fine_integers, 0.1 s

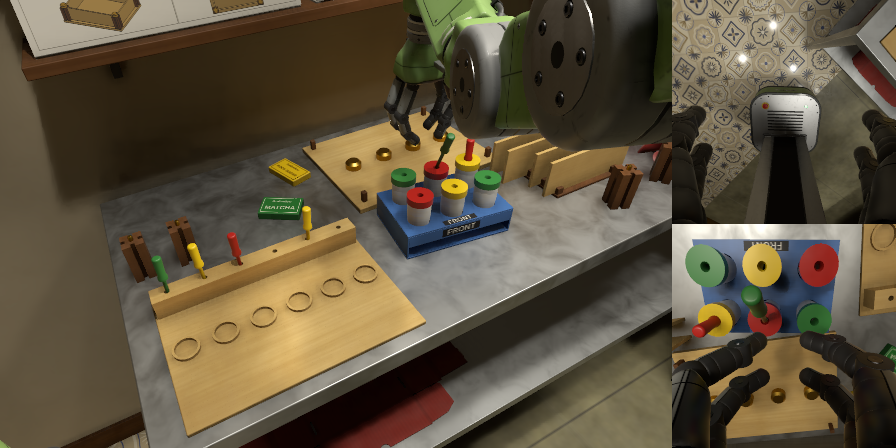R 342 -693 172, 0 -1 -100, 73 69 0, 27, tips 18 -21 147, 18 21 146, -18 21 146, -18 -21 147. L 388 14 218, 0 0 -100, 0 -100 0, 126, tips 18 74 147, 18 -74 147, -18 -74 147, -18 74 147. Base. Camera 178 0 554, 34 -70 -63, -92 -39 -6
34156,-69255,17224,12415,28833,-98,2664,1826,-2133,14676,1842,2131,14648,-1842,2138,14633,-1842,-2143,14659,38793,1425,21848,-31391,5,30,12610,1842,7400,14657,1842,-7408,14653,-1842,-7409,14653,-1842,7407,14654,0,0,0

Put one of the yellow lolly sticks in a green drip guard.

37360,-65626,18009,12041,29004,-92,2243,1826,-2033,14676,1842,2031,14648,-1842,2038,14633,-1842,-2043,14659,38833,1461,21832,-31407,4,31,12610,1842,7400,14657,1842,-7408,14653,-1842,-7408,14653,-1842,7408,14654,13,0,5
